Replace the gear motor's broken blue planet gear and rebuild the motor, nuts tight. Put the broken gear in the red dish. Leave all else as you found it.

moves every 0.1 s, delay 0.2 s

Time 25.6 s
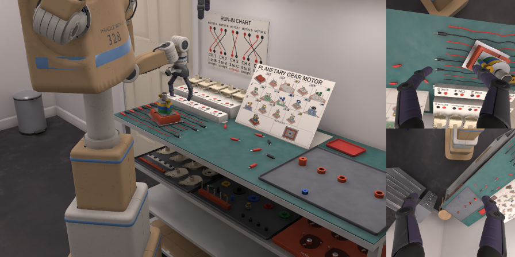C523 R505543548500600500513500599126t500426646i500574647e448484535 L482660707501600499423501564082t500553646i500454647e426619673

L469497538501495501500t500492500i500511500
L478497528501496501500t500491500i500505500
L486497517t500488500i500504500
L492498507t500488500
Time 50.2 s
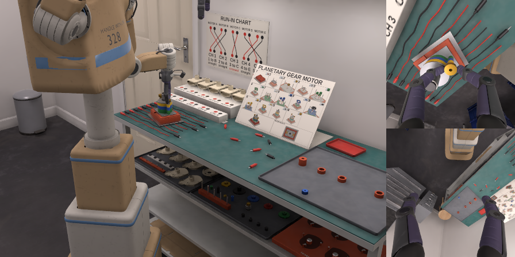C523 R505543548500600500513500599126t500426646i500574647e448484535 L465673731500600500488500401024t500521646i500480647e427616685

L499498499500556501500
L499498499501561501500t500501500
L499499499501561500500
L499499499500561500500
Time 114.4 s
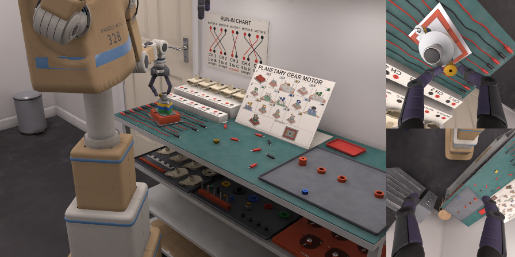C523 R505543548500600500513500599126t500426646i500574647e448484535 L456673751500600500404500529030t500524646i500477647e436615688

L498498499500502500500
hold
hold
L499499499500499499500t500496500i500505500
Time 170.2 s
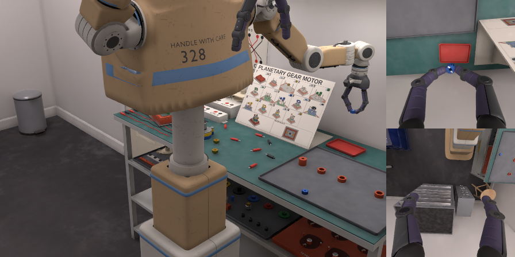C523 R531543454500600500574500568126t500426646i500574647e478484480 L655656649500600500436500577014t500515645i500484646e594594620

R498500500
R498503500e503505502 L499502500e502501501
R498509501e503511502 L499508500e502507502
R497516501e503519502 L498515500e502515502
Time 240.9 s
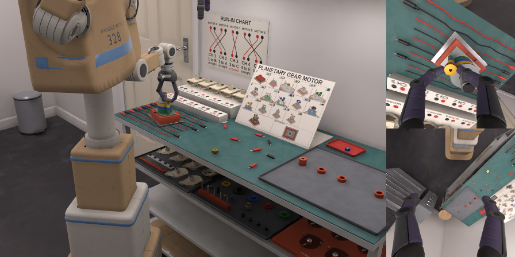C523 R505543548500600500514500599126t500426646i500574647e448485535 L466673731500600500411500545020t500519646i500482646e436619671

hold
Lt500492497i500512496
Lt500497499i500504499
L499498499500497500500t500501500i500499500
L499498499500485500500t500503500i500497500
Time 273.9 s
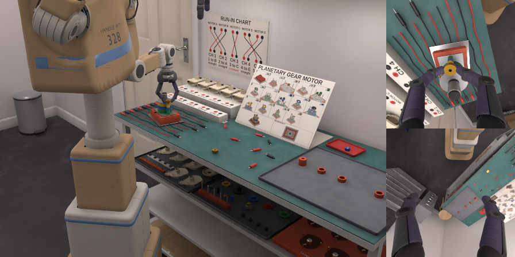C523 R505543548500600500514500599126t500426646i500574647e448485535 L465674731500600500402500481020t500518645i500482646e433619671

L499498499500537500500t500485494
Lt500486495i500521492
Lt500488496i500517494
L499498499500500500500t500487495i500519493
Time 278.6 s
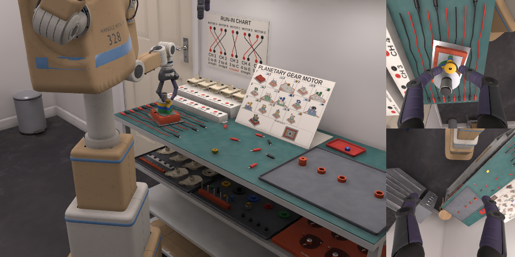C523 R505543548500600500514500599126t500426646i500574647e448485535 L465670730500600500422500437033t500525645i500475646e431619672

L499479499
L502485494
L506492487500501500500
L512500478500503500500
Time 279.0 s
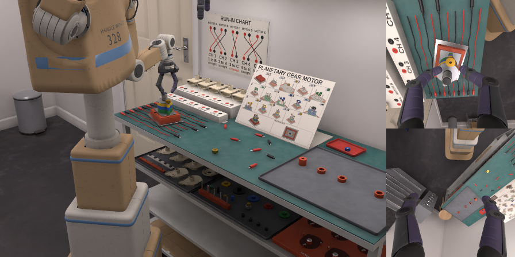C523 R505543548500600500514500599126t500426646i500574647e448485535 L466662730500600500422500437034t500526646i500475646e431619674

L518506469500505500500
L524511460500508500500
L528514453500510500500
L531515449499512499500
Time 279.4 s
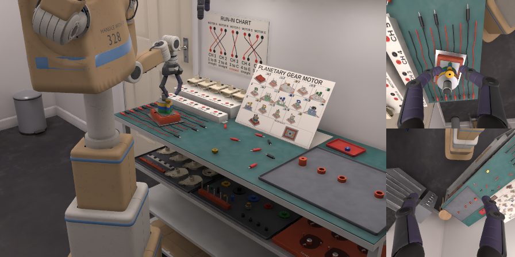C523 R505543548500600500514500599126t500426646i500574647e448485535 L472663720500600500419500441034t500526646i500475646e430619670

L531515449499514499500
L532516448499516499500
L532516448500516499500
L531515448499516499500
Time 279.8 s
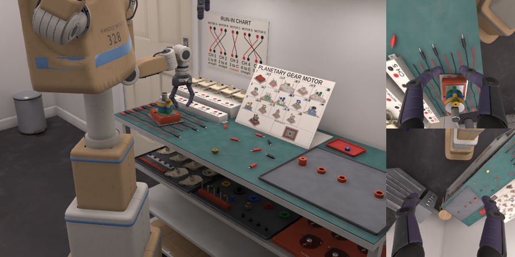C523 R505543548500600500514500599126t500426646i500574647e448485535 L485670699499600500410499457035t500526646i500475646e427619665

L532516447499517499500
L532516448499516499500
L532515448499515499500
L532515449499514499500
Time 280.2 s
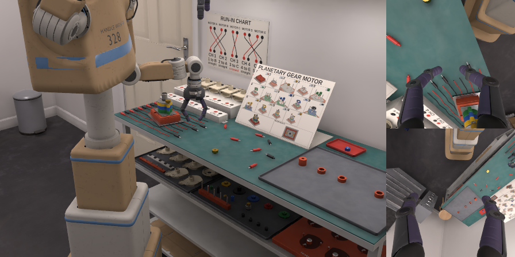C523 R505543548500600500514500599126t500426646i500574647e448485535 L498677677499600501402499479035t500526646i500475646e430619666

L531514450499513499500
L528513455499510499500
L523510463499507499500
L517508474499505499500
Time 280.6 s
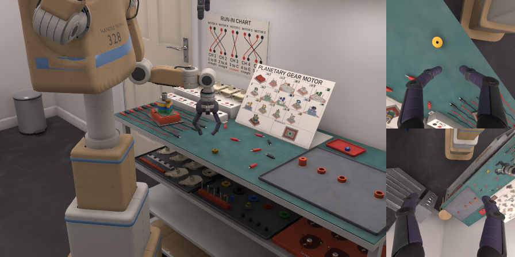C523 R505543548500600500514500599126t500426646i500574647e448484535 L511684656499600501400499499035t500526646i500475646e442618665

L510506484
L504503492
hold
L499499500
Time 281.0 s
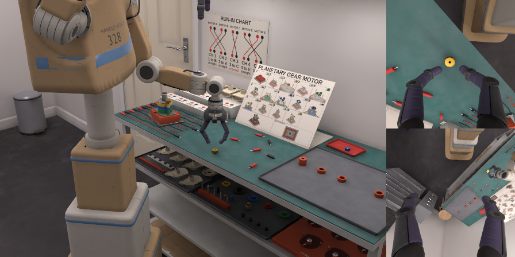C523 R505543548500600500514500599126t500426646i500574647e447484535 L518688647499600500400499505035t500526646i500475646e452615661

hold
hold
hold
L499503501
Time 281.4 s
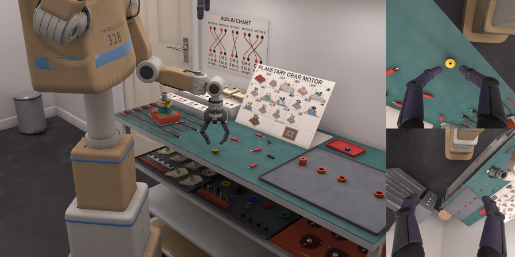C523 R505543548500600500514500599126t500426646i500574647e447484535 L518688646500600500400500504035t500526646i500475646e452615661

L499509503
L499514503
L500517501
L500515500500501499500
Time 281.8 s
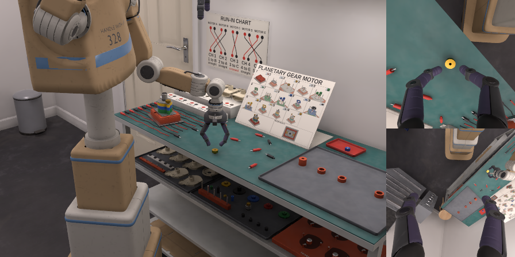C523 R505543548500600500514500599126t500426646i500574647e447484535 L518691647500600500400500504035t500526646i500475646e453615661

L499511499
L499506499
L499503499
L498501500
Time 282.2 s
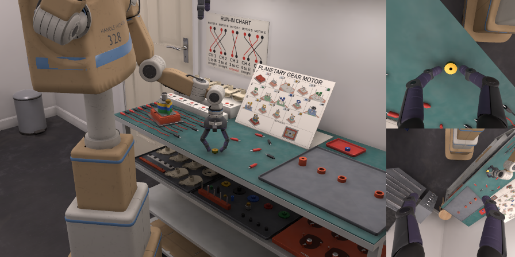C523 R505543548500600500514500599126t500426646i500574647e447484535 L518697647500600500400500505035t500526646i500475646e455614661

L498500500
hold
L499499500
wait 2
Lt500496501i500504501
hold
Lt500496500i500505500
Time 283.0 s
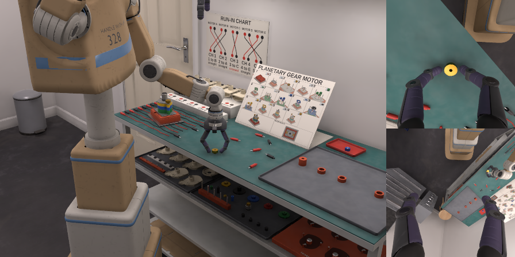C523 R505543548500600500514500599126t500426646i500574647e447484535 L518698647500600500400500505035t500526646i500475646e455614661

L498500500t500495500i500506500
Lt500496499i500506498
Lt500491497i500515495
Lt500485494i500524491
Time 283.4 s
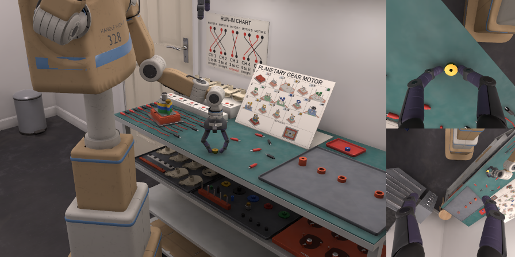C523 R505543548500600500514500599126t500426646i500574647e448484535 L518698647501600500400501505028t500521646i500477647e455614661

Lt500484494i500523491
hold
hold
L499495500
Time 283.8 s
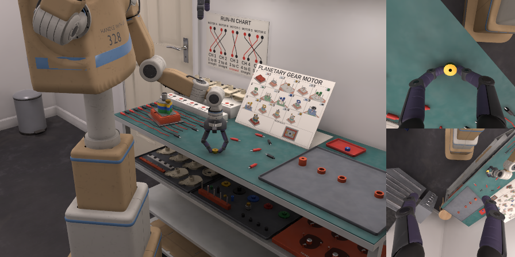C523 R505543548500600500514500599126t500426646i500574647e447484535 L518698647500600500400500505020t500518645i500481646e456614661

L499489500
L498484500t500488495i500519493
L499481499t500493497i500512496
L498477499t500494498i500509497
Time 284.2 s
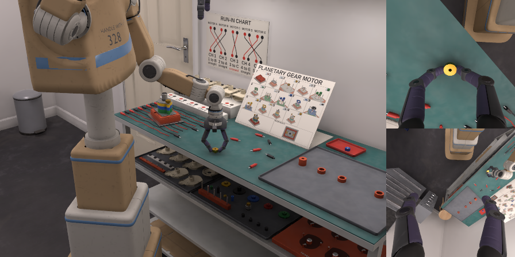C523 R505543548500600500514500599126t500426646i500574647e448484535 L518697647500600500400500505020t500517645i500481646e455615661

L499476500
L496480504501499501500t500492498i500510497
L493485509501498501500t500491497i500513496
L487487519500496500500t500492498i500511497
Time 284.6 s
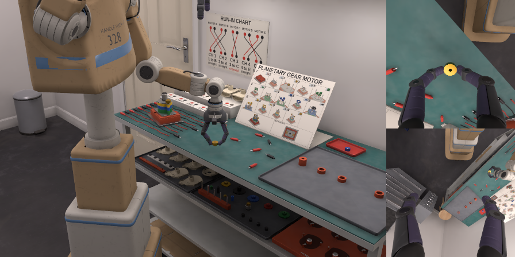C523 R505543548500600500514500599126t500426646i500574647e447484535 L518689647501600500400501505021t500518645i500481646e452616661

L481487529500493500500t500494498i500510497
L475486539500488500500t500493497i500511496
L471485546500484500500t500491497i500513496
L468484550500481500500t500490496i500515495
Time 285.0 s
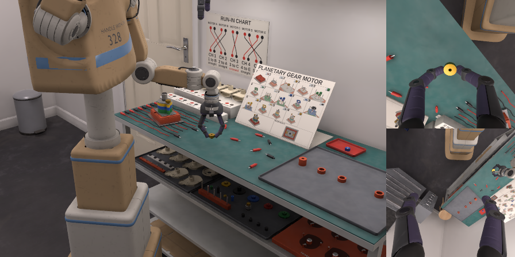C523 R505543548500600500514500599126t500426646i500574647e447484535 L513683655500600500400500499021t500518646i500481646e445617664

L468484551501479500500t500488495i500517493
L467484551501477501500t500487495i500519493
L467483551501475501500t500486494i500521491
L467483552501474501500i500522491
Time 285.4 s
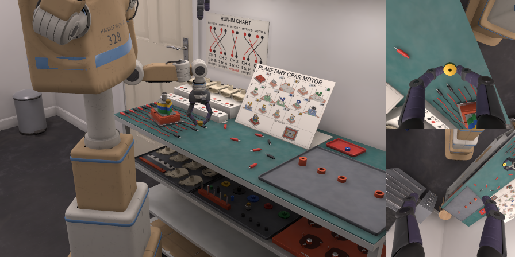C523 R504543548500600500514500599126t500426646i500574647e448484535 L501677675501600499404501474020t500518645i500481646e433619665

L467483552501473500500
L468484551501473500500t500486494
L468484550501474501500
L468483551501474501500
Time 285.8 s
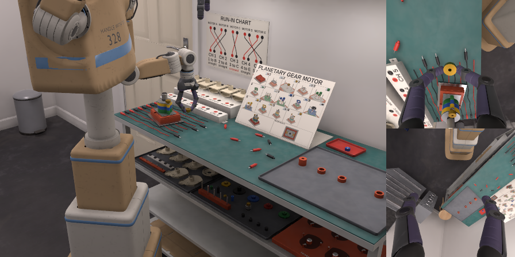C523 R505543548500600500514500599126t500426646i500574647e448485535 L487670697501600500420500441020t500517645i500481646e427619666

L469484551501475500500
L468486552500475500500
L467489552500476501500
L468493552501479501500
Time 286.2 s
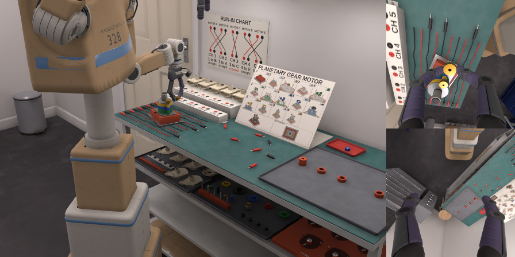C523 R505543548500600500514500599126t500426646i500574647e448485535 L474664719501600500447500415019t500517645i500481646e428619671

L468496551501481501500
L471500545501485500500
L477504537501489500500
L487509521501493500500
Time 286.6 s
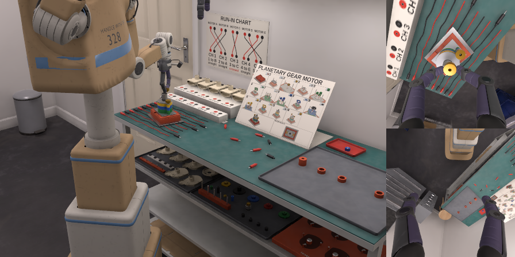C523 R505543548500600500514500599126t500426646i500574647e448485535 L461662741500600499475500403019t500517645i500481646e431617683

L494511508501495501500
L498507501
L499502499t500488495i500519492
Lt500493498i500512496
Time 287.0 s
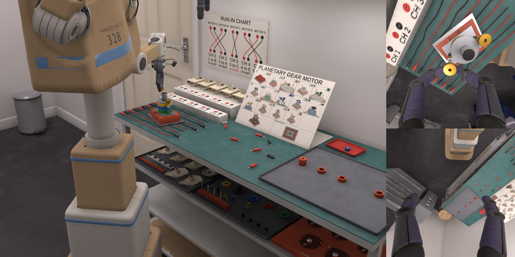C523 R505543548500600500514500599126t500426646i500574647e448485535 L455666751500600500487500401019t500517645i500481646e433615689

L499499499t500495498i500510497
Lt500494498
Li500509497
hold
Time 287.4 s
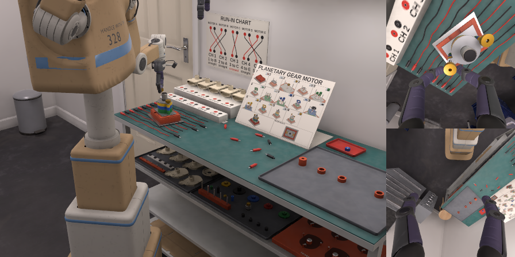C523 R505543548500600500514500599126t500426646i500574647e448485535 L455667751500600500488500401020t500518646i500481646e433615688

hold
L499506499500500499500
L500513499
L500513499
L499508500t500491497i500512496
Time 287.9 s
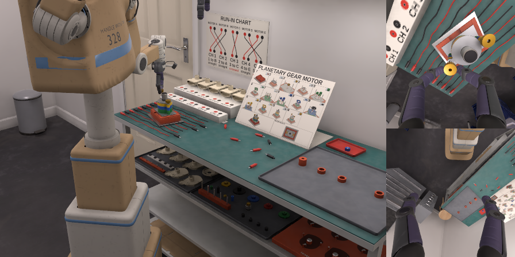C523 R505543548500600500514500599126t500426646i500574647e448485535 L455669751500600500488500401021t500518646i500481646e433615688

L499505499t500493498i500509497
L499504499i500510497
Lt500491497i500513496
Lt500489496i500515495
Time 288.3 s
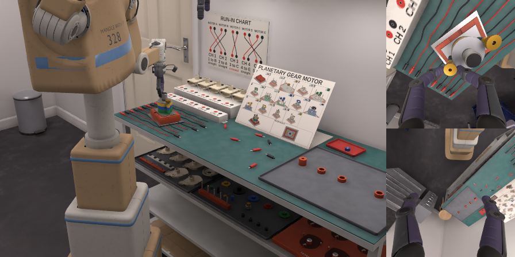C523 R505543548500600500514500599126t500426646i500574647e448485535 L456672751500600500488500401020t500518646i500481646e435615688

Lt500491497i500513496
Lt500493497i500510497
L499499499500503500500t500491497i500512496
L499499499500515500500
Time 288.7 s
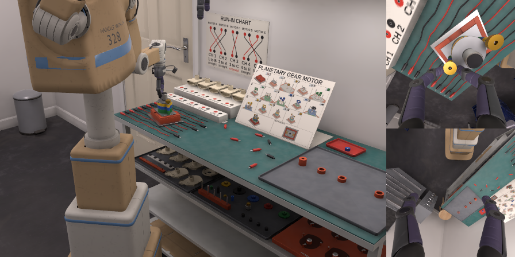C523 R504543548500600500514500599126t500426646i500574647e448485535 L455673751500600500488500401020t500518646i500482646e435616687

L499498499500530500500t500490496i500514495
L500498499500546500500t500489496i500515495
L500498499500556500500
L500498499500561500500t500490496
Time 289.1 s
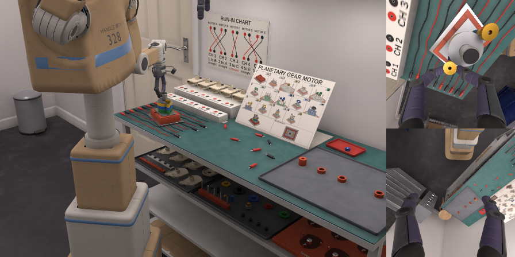C523 R505543548500600500514500599126t500426646i500574647e448485535 L455673752500600500459500409020t500518645i500481646e435616687

L500499499500562500500i500514495
L500499499500561500500
L499499498500562500500t500491497i500513495
L499499498500562500500
